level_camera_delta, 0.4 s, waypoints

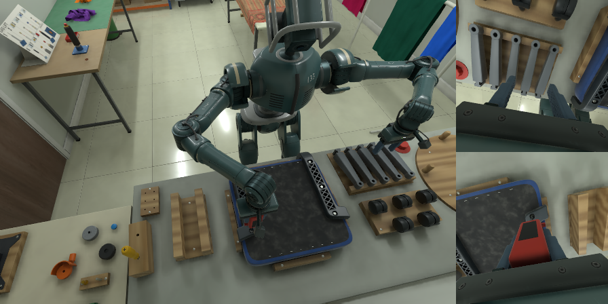R 64 713 245, 0 100 -1, -98 -1 -20, 42. L 602 746 525, 0 100 0, -98 0 -19, 60. Base. Camera 968, -2 82 58, 100 3 0

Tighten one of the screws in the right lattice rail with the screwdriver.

R500507500500500500490 L500500500 B500500500
